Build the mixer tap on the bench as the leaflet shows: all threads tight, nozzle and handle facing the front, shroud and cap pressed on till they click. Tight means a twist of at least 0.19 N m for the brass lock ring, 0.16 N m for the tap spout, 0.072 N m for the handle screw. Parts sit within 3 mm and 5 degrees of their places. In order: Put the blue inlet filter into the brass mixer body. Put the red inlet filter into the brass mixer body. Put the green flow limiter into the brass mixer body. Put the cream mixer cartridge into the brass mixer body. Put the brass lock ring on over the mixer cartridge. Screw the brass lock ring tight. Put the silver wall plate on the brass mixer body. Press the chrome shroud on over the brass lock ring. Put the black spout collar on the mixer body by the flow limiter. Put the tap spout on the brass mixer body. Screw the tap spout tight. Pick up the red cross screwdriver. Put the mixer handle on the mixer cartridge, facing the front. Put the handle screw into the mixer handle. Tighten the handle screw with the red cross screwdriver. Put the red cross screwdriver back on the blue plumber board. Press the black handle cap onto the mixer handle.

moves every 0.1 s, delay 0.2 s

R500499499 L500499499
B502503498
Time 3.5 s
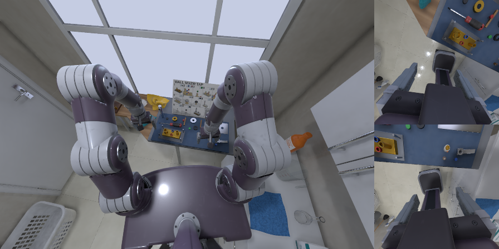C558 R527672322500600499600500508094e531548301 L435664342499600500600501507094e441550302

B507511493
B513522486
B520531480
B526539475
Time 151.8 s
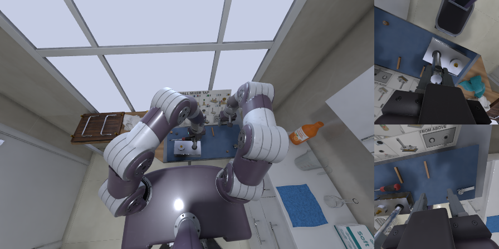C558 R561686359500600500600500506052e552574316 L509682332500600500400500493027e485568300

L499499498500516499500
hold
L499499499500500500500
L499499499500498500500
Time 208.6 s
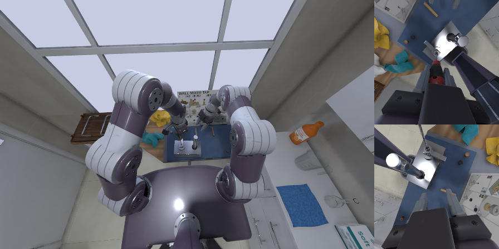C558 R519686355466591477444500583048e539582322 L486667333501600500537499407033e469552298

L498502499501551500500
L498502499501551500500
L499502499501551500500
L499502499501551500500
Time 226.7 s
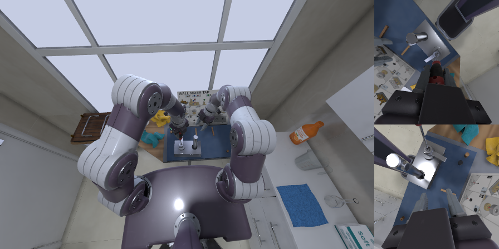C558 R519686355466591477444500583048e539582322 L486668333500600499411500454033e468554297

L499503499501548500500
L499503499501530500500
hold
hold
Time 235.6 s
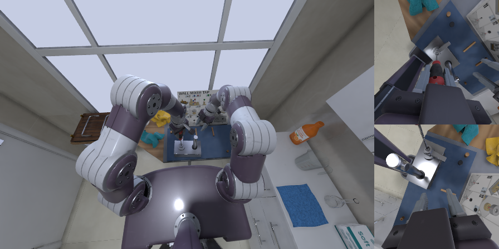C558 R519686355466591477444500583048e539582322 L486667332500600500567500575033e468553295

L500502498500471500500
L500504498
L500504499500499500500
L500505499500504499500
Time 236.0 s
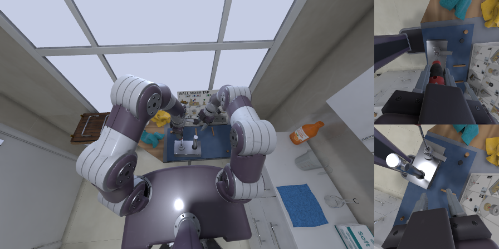C558 R519686355466591477444500583048e539582322 L486668333499600500518500598033e469554296

L499505498500524499500
L499505498500544499500
L500505498500553499500
L500505498500555499500
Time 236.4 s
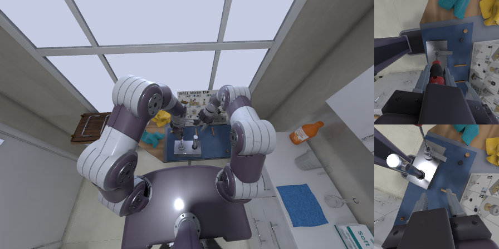C558 R519687355466591477444500583048e539582322 L486668333499600500541500591033e468554296

L499505498500555499500
L499505498500555499500
L499504498500555500500
L499504498500555500500
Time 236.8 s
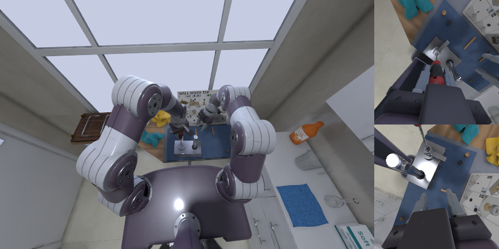C558 R519686355466591477444500583048e539582322 L486668333500600500595500531033e468554296

L499504498500555500500
L499504498500552500500
L499504498500532500500
L499504498500512500500
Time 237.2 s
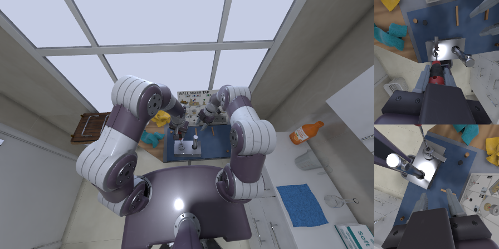C558 R519686355466591477444500583048e539582322 L486668333500600500587500451033e468554296

hold
hold
R498490498500501501500 L499494498500501500500
R495479496501502502500 L499484498500499500500
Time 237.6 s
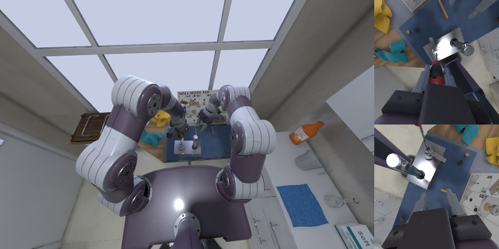C558 R519686355466591477444500583048e539582322 L486668333500600500577500436033e468554296

R490466491502506505500 L499475500500490497500
R484457485503510508500 L498476499501480493500
R479453482504512510500 L497481500501474491500
R477452481504513512500 L497485501500470490500
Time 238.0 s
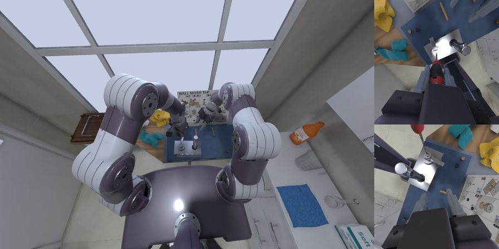C558 R516676352460590482450495586048e540571313 L485661332504600501584497445033e464549290

R476452481504514514500 L497489503499468489500
R475452481503514515500 L497491504499469488500
R476455481502513515500 L497491503497469488500
R479459482502512514500 L497491502496469487500
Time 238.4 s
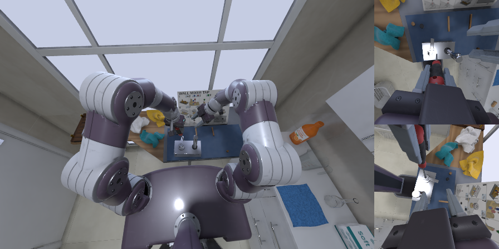C558 R506655345442581499472481594048e540556295 L484655334519598506598482489033e458546288

R484469486502509511500 L497491502495470487500
R490480491501505508500 L497491502494470487500
R495490495e501500495 L497491503492471486500e491494501
L497491504491471485500
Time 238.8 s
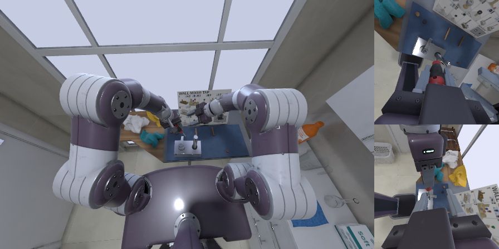C558 R498639339430570513491474596048e540551282 L483652336534593512586464536033e454544285

L498491504490472485500
L497490503489472485500
L497490501489473484500
L497490501488474484500
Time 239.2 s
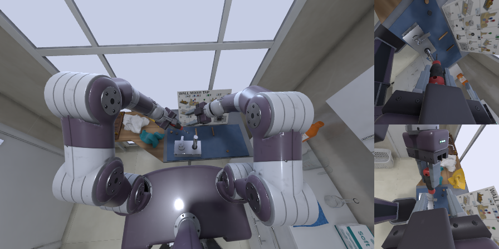C558 R497638338428568513492474596048e540551281 L482648337548586517551457574033e450543285

L497491502487476485500
R500499499 L498492502488479485500
L498493502491484489500
L498495501494490493500
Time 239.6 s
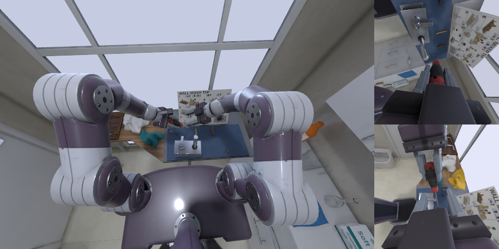C558 R497638338428568513492474596048e540551281 L481644339560577523508466594033e446543285

L500498499497496496500
hold
hold
hold
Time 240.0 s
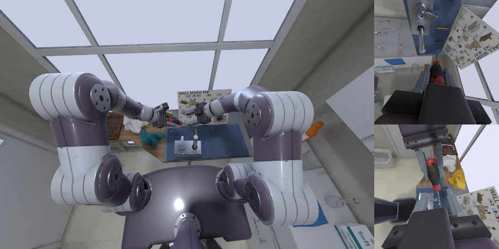C558 R497638338428568513492474596048e540550281 L480642339564573525492474596033e445543286

hold
hold
L500499498
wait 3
R494506500e498499509 Le500500499
R487514500e495501515
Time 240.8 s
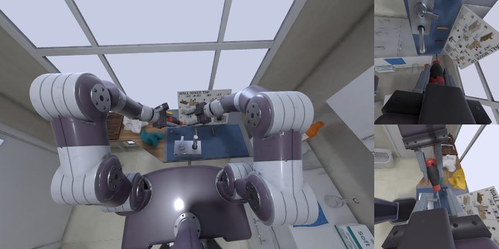C558 R497638338428568513492474596048e540550281 L480642339564573524493474596033e445543286

R482518501e492503519 Le500500499
R481519502e491507518
R484516502e492509512 L500499499
R487512501e493507509
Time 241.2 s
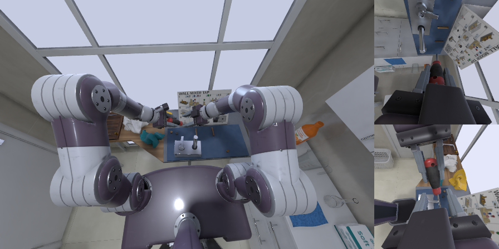C558 R491645339428568512492474596048e537553289 L480643339564573525493474596033e445544285

R493506499
R498501498
hold
hold
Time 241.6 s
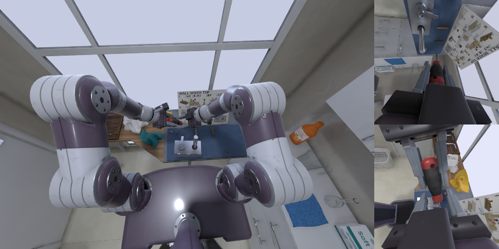C558 R486649340428568513492474596048e536554291 L481643339564573524493474596033e445544285

R500499499500501500468
hold
hold
hold
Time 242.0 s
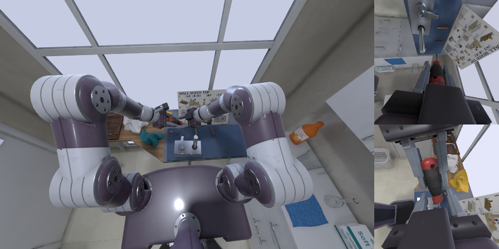C558 R486649340428568513493474596028e535554291 L481643339564573524493474596033e445544285

hold
hold
L500499499500499500517
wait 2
L501499499
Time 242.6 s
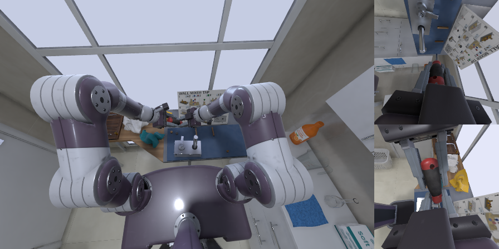C558 R486649340428568513493474596027e535554291 L480643339564573525492474596050e445544285

hold
hold
L496495497
L490487494
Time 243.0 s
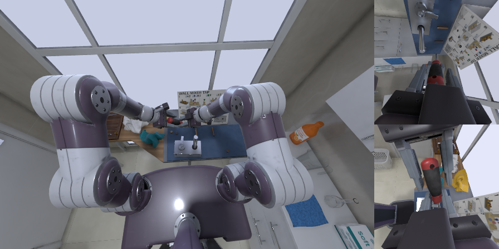C558 R486649340428568513493474596027e535554291 L481642339564573525492474596050e445544285

L483479492
L476472489
R499501499498502500500 L476479488500502502500
R498506501493505499500 L482497487500504506500
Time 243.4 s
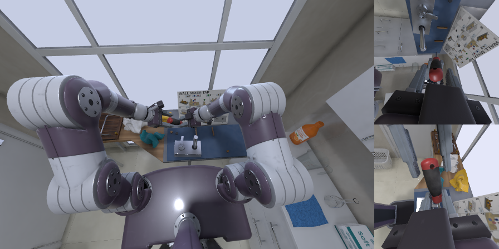C558 R486649340428568513493474596027e535554291 L473634336564573525492474596050e443539277

R497511504487510498500 L482514484501508512500
R496517505482516497500 L475525478501511518500
R494520505479519496500 L469530473500514521500
R493521505478521496500 L466532468499516523500
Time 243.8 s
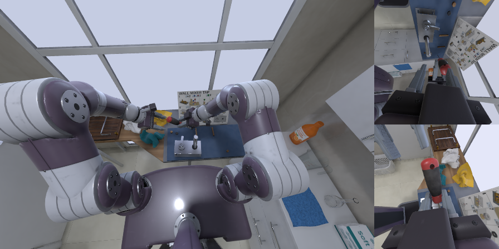C558 R485654341432573510508493599027e533556296 L463638329553582520507472596050e442538273

R493522504479523495500 L464533467499517524500
R494521504479523495500 L464533467498517524500
R494521505479524495500 L465531468496517523500
R494522505480524494500 L467528470495516521500
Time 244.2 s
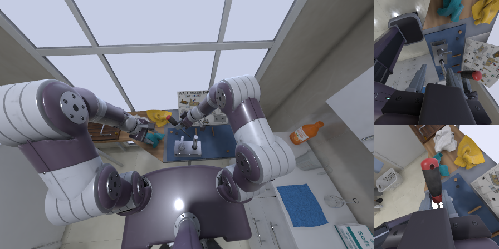C558 R482664344441580506541524588027e527560305 L448653315526596509538481590050e442539274

R494522505481525494500 L473523476496514518500
R494521505482525494500 L482516483497510513500
R494521505483526493500 L490509489498505507500
R494521505484527493500 L496503494499502503500
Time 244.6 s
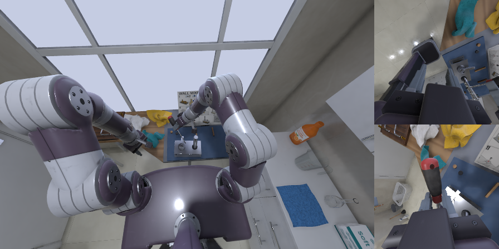C558 R479675347450587501572541556027e521565313 L436663306503600501559498581050e441541280

R494520505485527493500
R495520505485527492500
R494521505486527492500
R494521506487528492500
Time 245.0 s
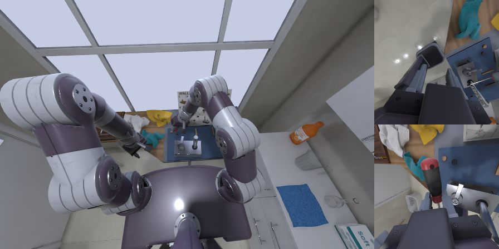C558 R476685349461592496591539511027e513572320 L435664304500600500560500580050e441541281

R494521505488528491500
R494520505488528491500
R495520505489529491500
R498521505491530490500
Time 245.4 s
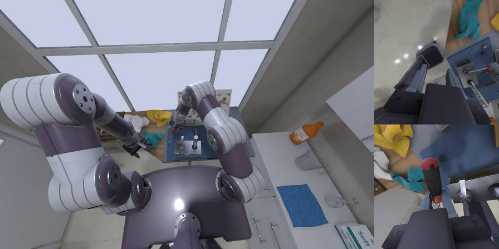C558 R473695352473596492591523464027e507581324 L435664304500600500560500580050e441541281

R502521505492530490500
R507520505492529490500
R514520506493529489500
R521521506494530489500
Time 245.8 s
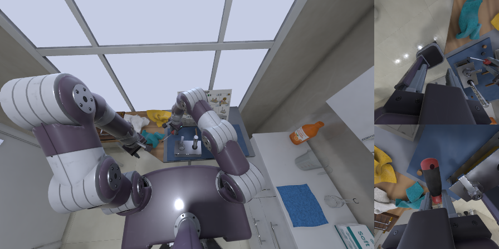C558 R474705355484598488567502426027e503592327 L435664304500600500560500580050e441541281

R526521506495529489500
R530521506496528489500
R529522505498525490500
R524523503499520491500 L501499499
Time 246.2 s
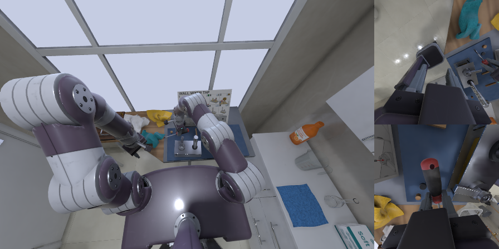C558 R485715358495599483528485405027e506602330 L435664304500600500560500580050e441541281

R516523501499513494500
R507521500
R502516499
R501508499
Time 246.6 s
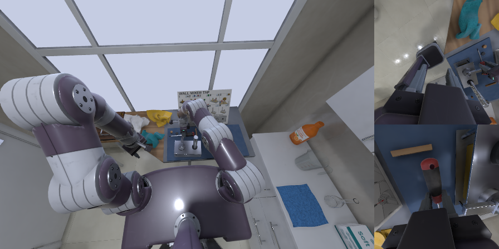C558 R492725359501598482506482402027e508612332 L435664304500600500560500580050e441541281

hold
R501499499500501500500
hold
R501499499500500500500
